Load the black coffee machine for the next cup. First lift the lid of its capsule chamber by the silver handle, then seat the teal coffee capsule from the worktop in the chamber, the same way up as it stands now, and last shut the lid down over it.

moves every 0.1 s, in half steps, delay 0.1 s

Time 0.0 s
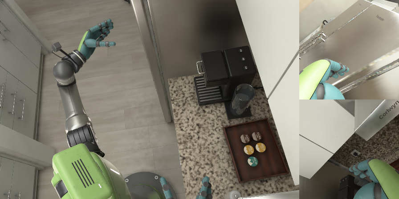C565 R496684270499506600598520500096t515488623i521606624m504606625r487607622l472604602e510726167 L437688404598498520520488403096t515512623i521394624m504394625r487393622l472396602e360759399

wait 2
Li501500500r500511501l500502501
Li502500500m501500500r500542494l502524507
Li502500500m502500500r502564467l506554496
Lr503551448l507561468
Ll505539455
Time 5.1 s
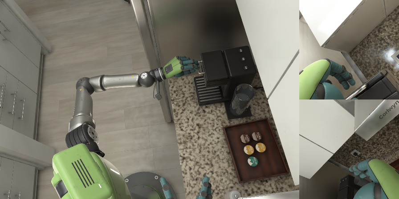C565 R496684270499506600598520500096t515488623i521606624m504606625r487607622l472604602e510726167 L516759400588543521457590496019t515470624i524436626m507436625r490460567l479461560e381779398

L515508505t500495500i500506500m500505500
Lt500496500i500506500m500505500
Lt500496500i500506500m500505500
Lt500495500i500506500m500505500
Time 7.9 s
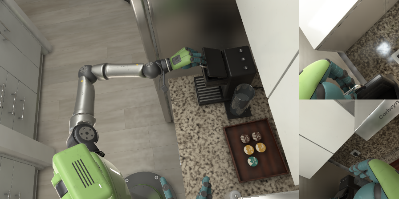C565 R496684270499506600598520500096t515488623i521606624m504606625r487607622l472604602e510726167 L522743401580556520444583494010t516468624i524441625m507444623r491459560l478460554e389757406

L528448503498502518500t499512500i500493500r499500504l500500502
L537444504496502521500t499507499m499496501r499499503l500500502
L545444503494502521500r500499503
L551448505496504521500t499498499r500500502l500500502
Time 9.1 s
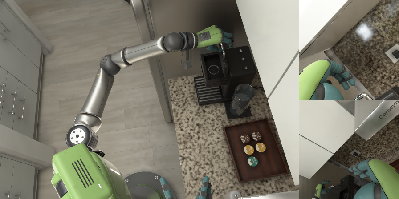C565 R496684270499506600598520500096t515488623i521606624m504606625r487607622l472604602e510726167 L543725403560579513421561492029t514478625i524434625m506434625r490460566l479461559e421741404

L498498498t501493498i500496500m500496500
L481496494t501499499i500491500m500490500
L458496484496498500500t501507499i500486500m500485500
L438502466492496503500t501512500
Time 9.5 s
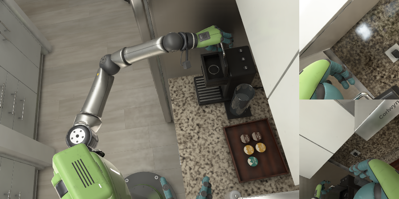C565 R496684270499506600598520500096t515488623i521606624m504606625r487607622l472604602e510726167 L539724401560579513421561491037t515477624i524425625m506425625r490460566l478461560e417741405

L435508450490496505500t500510500
L452522428487494509500
L475536414483492512500i500499500
L492544406481492512500e520500496
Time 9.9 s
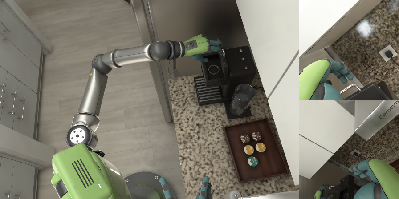C565 R496683270499506600598520500096t515488623i521606624m504606625r487607622l472604602e510726167 L528727389556582509419557484053t515487624i524419625m506419625r490460566l478461560e411742406

L500548405481492512500e533500493
L511550412483492510500e545506489
L521556413483492510500
L528560419483494512500
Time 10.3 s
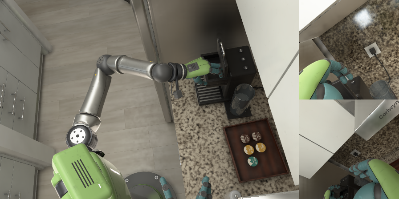C565 R496684270499506600598520500096t515488623i521606624m504606625r487607622l472604602e510726167 L529738369549587501417547471053t515487624i524419625m506418625r490460566l478461560e421743404

L532562422483494510500
L539564426485492510500
L543564427485492510500
L545564431485494510500e565520463
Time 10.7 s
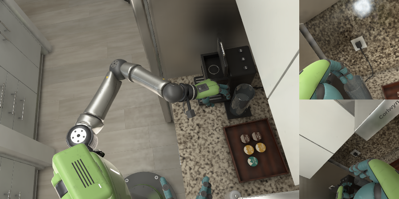C565 R496684270499506600598520500096t515488623i521606624m504606625r487607622l472604602e510726167 L536752351542590493415536461053t515487624i524419625m506418625r490460566l478461560e436749397

L548564435487494507500e560520462
L550564435487494507500
L550566435487494507500
L550568435487494507500
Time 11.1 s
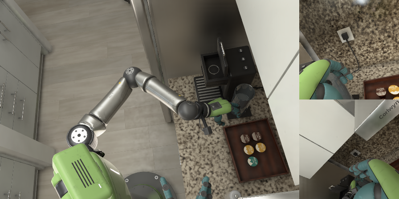C565 R496684270499506600598520500096t515488623i521606624m504606625r487607622l472604602e510726167 L548769334536592484415525453053t515487624i524419625m506418625r490460566l478461560e450755388

L548566435487494507500
L548566435487494507500e549526445
L546568437487494507500
L542568443489494507500
